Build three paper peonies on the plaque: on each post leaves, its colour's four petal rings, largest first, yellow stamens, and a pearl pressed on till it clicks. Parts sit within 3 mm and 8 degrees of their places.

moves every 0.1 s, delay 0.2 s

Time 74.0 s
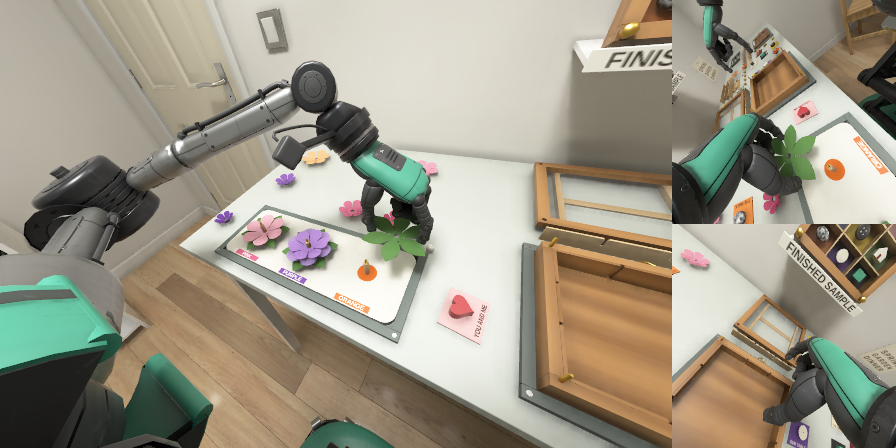C543 R587548281500600500549500587057t515498624i515596625m506543574r490540566l478539559e613522186 L508566312500600500412500547042t515492625i515414626m506456568r490459561l478460555e408535314 E531530

hold
hold
hold
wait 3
L488501495500501500500
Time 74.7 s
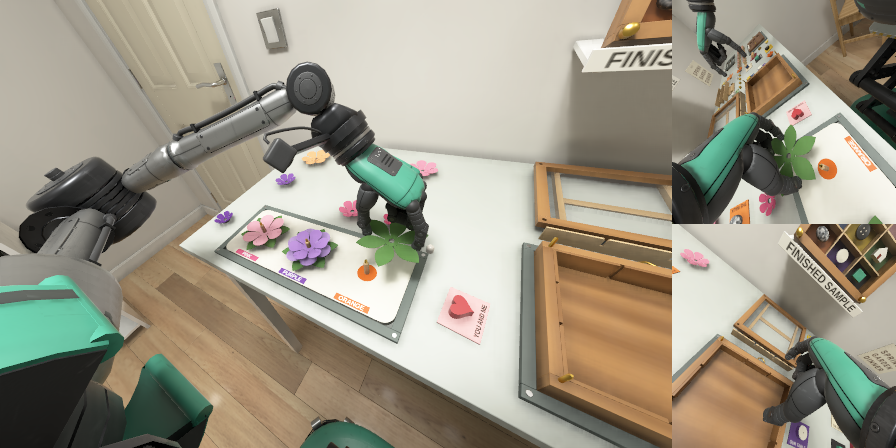C543 R587548281500600500549500587057t515498624i515596625m506543574r490540566l478539559e612522185 L508566312500600500413500549042t515492625i515414626m506456568r490459561l478460555e407535314 E531530

L477504492
L475506491500501500500
L479506492
L487506495
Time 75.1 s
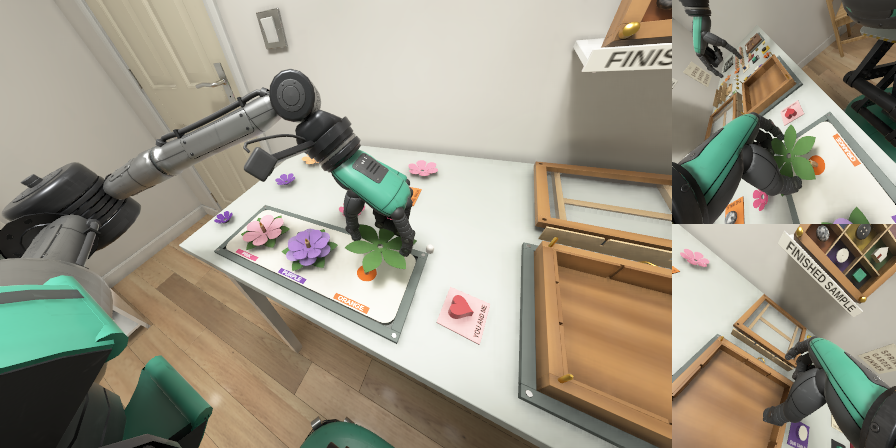C543 R587548281500600500549500587057t515498624i515596625m506543574r490540566l478539559e613522186 L500567309500600500413500550042t515492625i515414626m506456568r490459561l478460555e400535309 E531530

L494507498
L498509499
L499510500
L500513500
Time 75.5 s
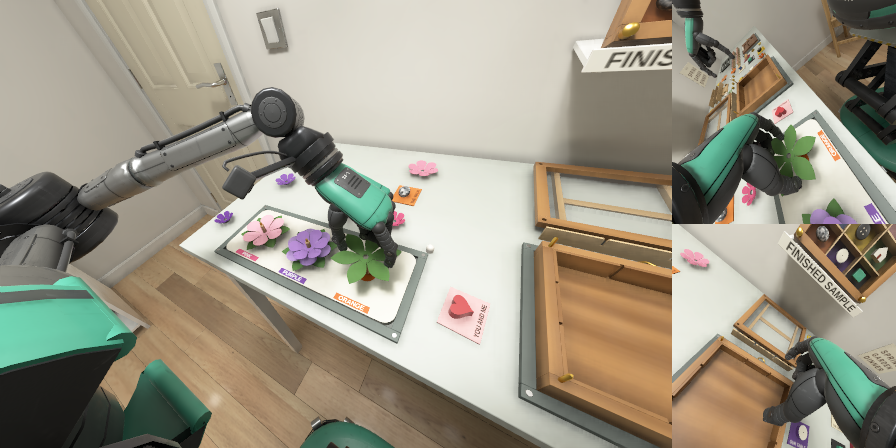C543 R587548281500600500549500587057t515498624i515596625m506543574r490540566l478539559e612522185 L497571308500600500413500550042t515492625i515414626m506456568r490459561l478460555e397535306 E531530

L500515500
L500516500
L500515500
L500510500
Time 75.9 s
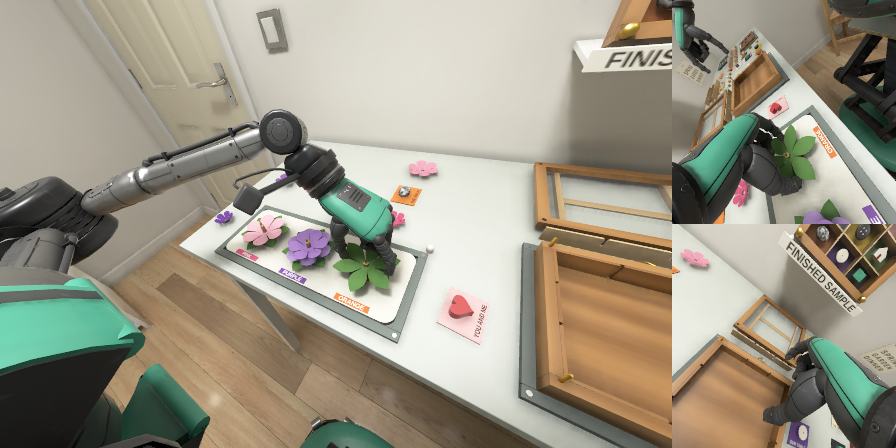C543 R587548281500600500549500587057t515498624i515596625m506543574r490540566l478539559e612522185 L497577308500600500413500550042t515492625i515414626m506456568r490459561l478460555e396536306 E531530

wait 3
Lt500499500i500501500m500500501l501500501
Lt500503500i500497500m500500503r500500502l500500502
Lt500507500i500493500m500500505r500502503l500500503
Lt500508499i500492499m500500505r500502503l500500502
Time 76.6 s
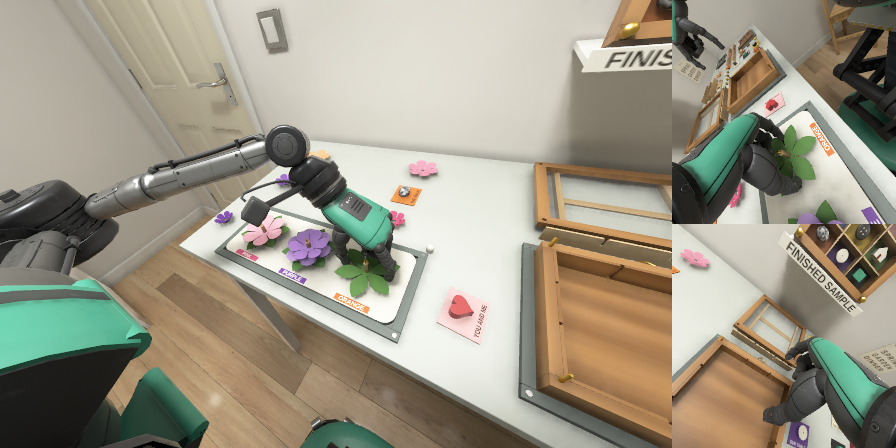C543 R587548281500600500549500587057t515498624i515596625m506543574r490540566l478539559e612522186 L497579308500600500413500550042t515492625i515414626m506456569r490459561l479460555e396537305 E531530

Lr500500502l500500502
Lr500500502
L500495500l500501501
L500486500r500500501l501501501
